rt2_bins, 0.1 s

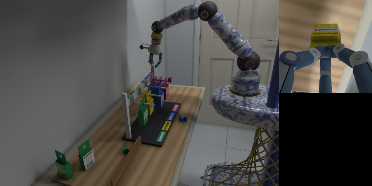R 617 -84 203, 16 -3 -99, -32 -95 -2, 1, tips 0 -7 146, 6 3 146, -9 5 147. Base. Camera 143 1259 673, 37 -83 -42, -93 -37 -7

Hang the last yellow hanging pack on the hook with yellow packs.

0 109 138 129 126 131 155 255 128 128 128 128 128 128 128 128 128 128 128 128
